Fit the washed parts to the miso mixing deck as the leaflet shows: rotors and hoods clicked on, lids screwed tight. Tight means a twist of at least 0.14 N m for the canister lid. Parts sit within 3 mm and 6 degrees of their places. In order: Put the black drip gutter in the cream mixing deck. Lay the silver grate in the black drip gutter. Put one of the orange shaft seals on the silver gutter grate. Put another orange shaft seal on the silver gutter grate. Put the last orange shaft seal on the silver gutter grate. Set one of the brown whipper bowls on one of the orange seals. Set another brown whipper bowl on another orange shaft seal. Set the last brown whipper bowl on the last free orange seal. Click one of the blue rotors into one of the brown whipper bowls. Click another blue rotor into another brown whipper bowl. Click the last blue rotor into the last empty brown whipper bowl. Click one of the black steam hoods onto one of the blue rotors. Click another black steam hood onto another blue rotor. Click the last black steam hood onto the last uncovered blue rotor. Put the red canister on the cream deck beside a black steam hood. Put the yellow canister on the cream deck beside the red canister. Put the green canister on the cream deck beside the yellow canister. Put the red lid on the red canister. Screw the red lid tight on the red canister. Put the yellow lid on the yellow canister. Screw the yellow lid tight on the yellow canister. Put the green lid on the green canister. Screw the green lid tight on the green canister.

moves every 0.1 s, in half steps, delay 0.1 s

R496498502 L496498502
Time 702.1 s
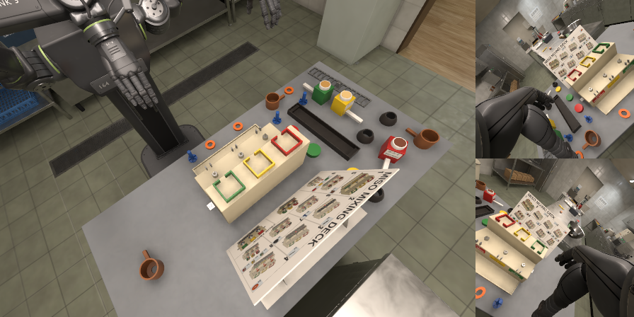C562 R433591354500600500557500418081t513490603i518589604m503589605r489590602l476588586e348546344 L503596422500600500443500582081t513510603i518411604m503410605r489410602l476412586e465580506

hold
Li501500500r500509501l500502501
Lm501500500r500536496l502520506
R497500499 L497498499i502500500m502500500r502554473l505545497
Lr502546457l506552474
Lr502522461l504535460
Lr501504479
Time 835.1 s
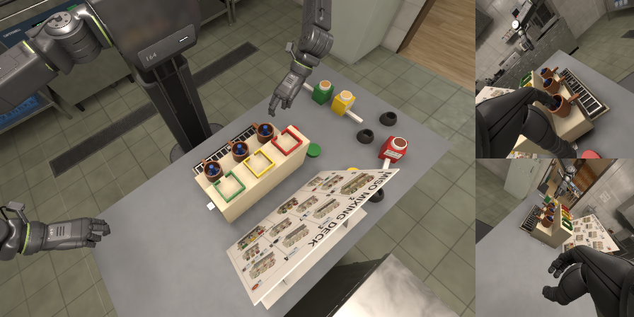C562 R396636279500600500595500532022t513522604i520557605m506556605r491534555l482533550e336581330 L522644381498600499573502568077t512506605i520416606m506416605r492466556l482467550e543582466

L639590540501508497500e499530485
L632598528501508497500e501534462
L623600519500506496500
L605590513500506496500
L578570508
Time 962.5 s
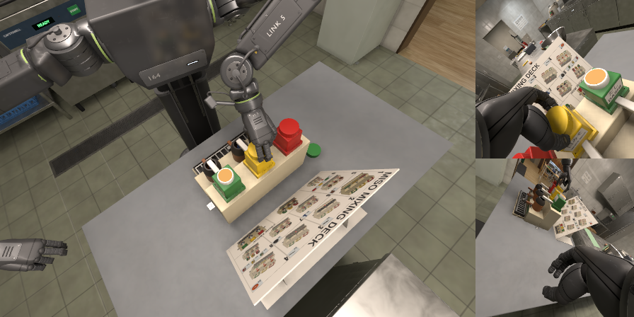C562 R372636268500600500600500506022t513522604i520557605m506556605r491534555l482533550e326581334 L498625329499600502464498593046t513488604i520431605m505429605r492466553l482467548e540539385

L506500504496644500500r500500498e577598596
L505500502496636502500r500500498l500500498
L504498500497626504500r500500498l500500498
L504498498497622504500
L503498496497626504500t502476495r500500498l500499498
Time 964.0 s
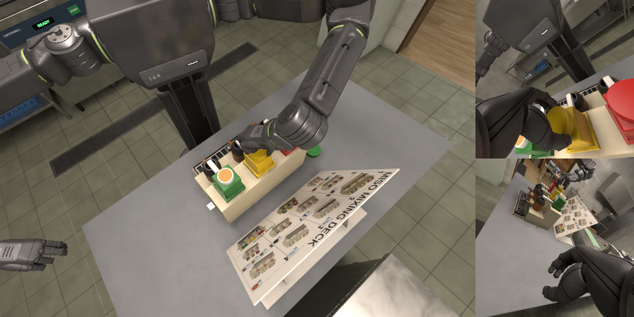C562 R372636268500600500600500506022t513522604i520557605m506556605r491534555l482533550e326582334 L499625329500600500586500449045t514489605i520432605m505430605r492465547l482465543e549566380

Lt499477496i499511499m501511498r499499500
L499500503500504500500t499490499i499505500m500505499r500499500e494492492
L499500503501506502500t500501500i500499500m499500500r500501500e491486491
L499500503501504502500m499499500r500501500e492488493
L499500503501496502500t500501500i500498500m500498500e496494496
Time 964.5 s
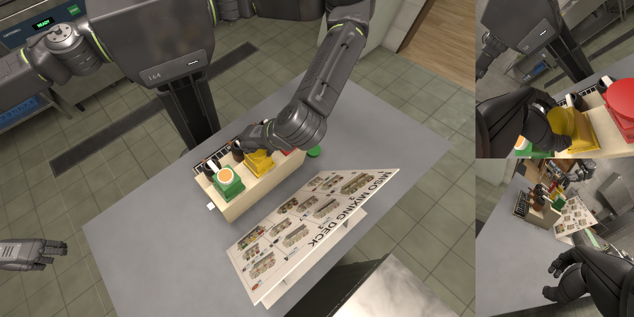C562 R372636268500600500600500506022t513522604i520557605m506556605r491534555l482533550e326581334 L499625329500600500585500447048t514491605i520431605m504430605r492465547l482465543e548565379

L499498503500464500500t500501500i500498500m500497500
L501498502500424500500t500503500i500496500m500496500
L502500504500390500500m500498500e540488576
L503498505498374501500
L502498504498366501500t499502500r500500502l500500502
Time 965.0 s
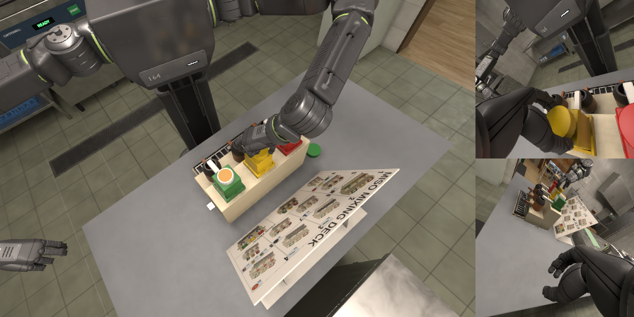C562 R372636268500600500600500506022t513522604i520557605m506556605r491534555l482533550e326582334 L499625329501600500599499487056t514495605i521427605m504426605r492465547l482465543e551563385

L500498504498364501500t499500500m501501500r500501503l500501503e526474583
L499496503499370503500r500502504l501502503e515472566
L496496502497380504500t499499500r500501505l500501504e502458544
L496496502496388502500i499500500e491450522
L496496504496392502500
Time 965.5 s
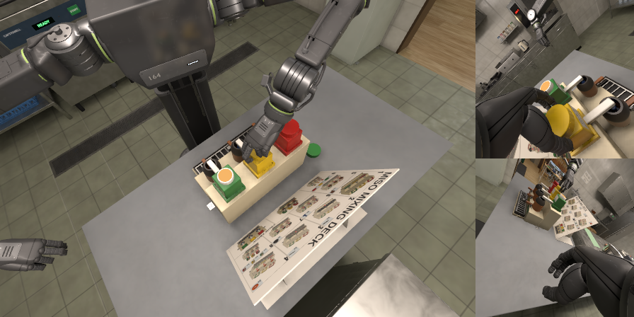C562 R372636268500600500600500506022t513522604i520557605m506556605r491534555l482533550e326582334 L499626329502600502570498571056t513495605i520427605m505427605r492467552l482467547e556557400

L497496504496392502500r500500502l500500501
L498496501496384500500l501500501
L499494498496376500500e478496442
L501496497495368498500
L499496498495366498500l500500501e437466395
